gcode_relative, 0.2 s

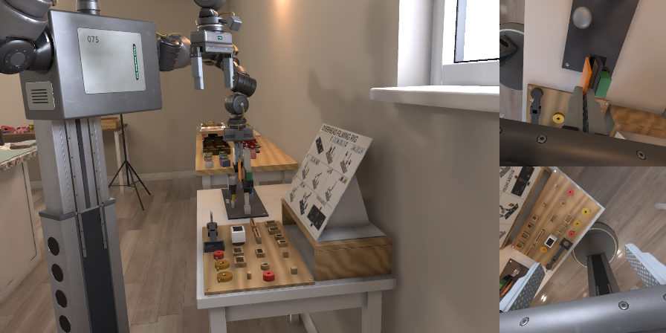R 456 28 509, 0 0 -100, 0 -100 0, 110. L 196 499 219, 0 0 -100, 77 64 0, 3. Base. Camera 1091 -810 512, -53 82 -20, 84 54 -4

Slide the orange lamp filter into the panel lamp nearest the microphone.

T2 G91 G1 X3.3 Y2.4 Z-1.5 A0.0 B0.0 C0.0 S0.0
